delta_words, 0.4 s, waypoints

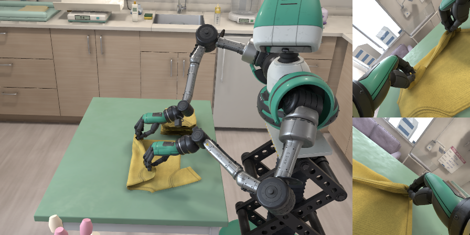R -122 814 1397, -43 90 1, -90 -43 2, 0, tips 16 52 119, 20 57 125, 3 57 125, -12 51 122, -28 53 109. L -68 810 1187, -41 91 1, 90 41 -17, 0, tips 17 -47 121, 22 -58 126, 4 -54 124, -12 -50 122, -28 -53 109. Base. Camera 850, 1 46 89, 100 -3 0

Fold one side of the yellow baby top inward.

R left 4 up 2 away 1t502513493i499484493m501493497r500500500l500500500 L left 19 up 7 open 1t502479489i498519492m501505497r500500500l500500500 B500500500
